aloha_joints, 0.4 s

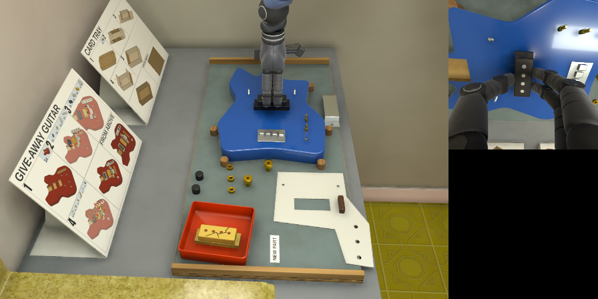R joints 125 40 -132 99 -68 25 37, 797 -334 91, -1 3 -100, -29 96 3, 30, tips 0 -27 176, 15 26 178, -15 26 178. Torso joints 548. Base. Camera 490 762 911, 29 -68 -67, -93 -35 -5
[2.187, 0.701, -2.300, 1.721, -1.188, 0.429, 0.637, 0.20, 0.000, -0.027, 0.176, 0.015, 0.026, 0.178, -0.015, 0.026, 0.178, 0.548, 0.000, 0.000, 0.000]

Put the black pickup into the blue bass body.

[2.151, 0.718, -2.256, 1.717, -1.217, 0.402, 0.627, 0.10, 0.000, -0.016, 0.172, 0.015, 0.018, 0.175, -0.015, 0.016, 0.175, 0.549, 0.000, 0.000, 0.000]
